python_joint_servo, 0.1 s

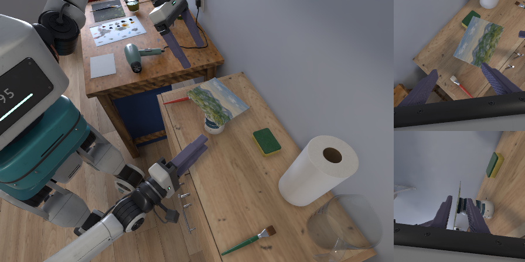R joints 73 19 -103 88 -106 -19 -90, 514 184 155, 30 95 0, 1 0 -100, 35. L joints 51 114 -31 129 102 -72 30, 371 430 252, 48 3 -88, 7 -100 0, 108. Torso joints 322. Camera 642 -98 673, -25 50 -83, 91 42 -2
right.servo_j([1.280, 0.340, -1.798, 1.532, -1.846, -0.327, -1.577])
right.gripper.move(0.035)
left.servo_j([0.889, 1.988, -0.542, 2.251, 1.777, -1.258, 0.523])
left.gripper.move(0.108)
torso.move(0.322)

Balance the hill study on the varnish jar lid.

right.servo_j([1.284, 0.348, -1.805, 1.538, -1.854, -0.334, -1.567])
